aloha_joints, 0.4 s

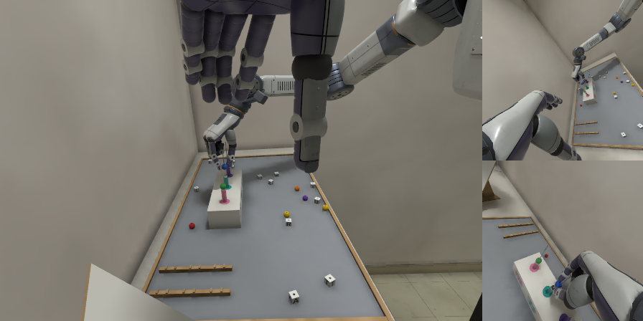R joints 31 51 -36 97 63 -58 0, 564 -263 141, -5 9 -99, 88 48 0, 4, tips 15 33 124, 16 59 126, 7 43 68, -10 42 60, -22 40 55. L joints 42 49 -24 120 88 -75 -15, 479 151 363, 11 -23 -97, -40 88 -26, 96, tips 15 12 123, 21 -106 124, 4 -106 125, -13 -107 122, -28 -104 102. Torso joints 850. Base. Camera 493 349 408, 3 -92 -39, -100 -1 -7
[0.740, 0.857, -0.415, 2.087, 1.538, -1.315, -0.263, 1.00, 0.015, 0.012, 0.123, 0.021, -0.106, 0.124, 0.004, -0.106, 0.125, -0.013, -0.107, 0.122, -0.028, -0.104, 0.102, 0.535, 0.882, -0.629, 1.698, 1.099, -1.014, 0.006, 0.04, 0.015, 0.033, 0.124, 0.016, 0.059, 0.126, 0.007, 0.043, 0.068, -0.010, 0.042, 0.060, -0.022, 0.040, 0.055, 0.850, 0.000, 0.000, 0.000]

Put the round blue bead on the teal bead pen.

[0.741, 0.856, -0.416, 2.086, 1.538, -1.315, -0.263, 1.00, 0.015, 0.012, 0.123, 0.021, -0.106, 0.124, 0.004, -0.106, 0.125, -0.013, -0.107, 0.122, -0.028, -0.104, 0.102, 0.508, 0.864, -0.640, 1.664, 1.083, -0.970, -0.018, 0.04, 0.015, 0.032, 0.124, 0.016, 0.060, 0.126, 0.007, 0.043, 0.068, -0.010, 0.042, 0.061, -0.022, 0.040, 0.055, 0.850, 0.000, 0.000, 0.000]
